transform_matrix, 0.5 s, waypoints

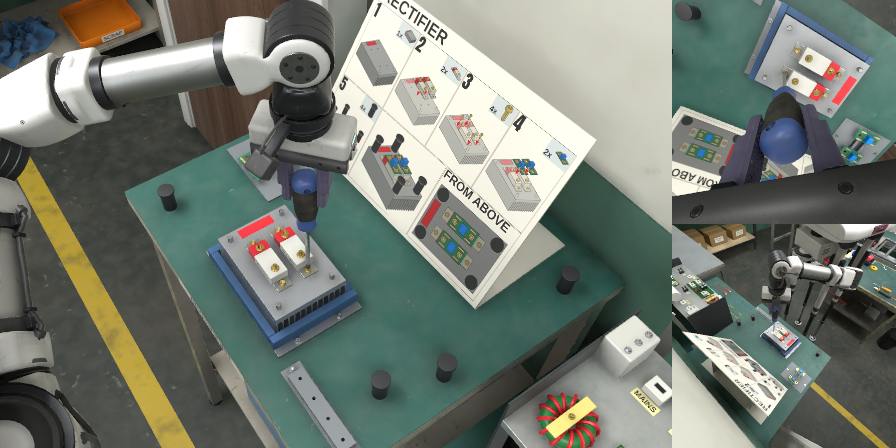R 601 231 241, -1 1 -100, -80 60 1, 33. Base. Camera 429 -288 906, 23 55 -80, 93 -38 0
matrix: -0.596 -0.803 -0.010 0.601 -0.803 0.596 0.005 0.231 0.002 0.011 -1.000 0.241; gripper: 0.033
base: 0.000 0.000 0.000

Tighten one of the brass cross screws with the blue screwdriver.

matrix: 0.524 -0.852 -0.011 0.603 -0.852 -0.524 0.006 0.232 -0.011 0.006 -1.000 0.241; gripper: 0.024
